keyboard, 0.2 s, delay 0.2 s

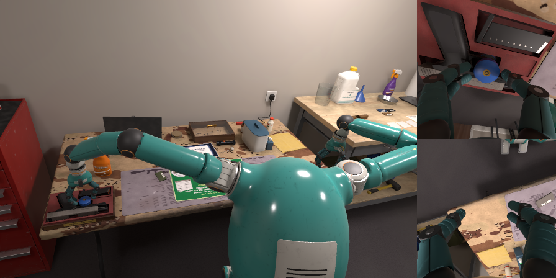R 659 752 1016, 1 100 0, -100 1 -2, 76, tips 0 -47 146, 12 46 147, -12 46 147. L -451 868 802, -1 100 0, 89 1 46, 54, tips 0 36 145, 12 -35 146, -12 -35 147. Base. Camera 943, 5 54 84, 100 -9 0

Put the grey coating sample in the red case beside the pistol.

L> d27 r14 w9 e3 z3
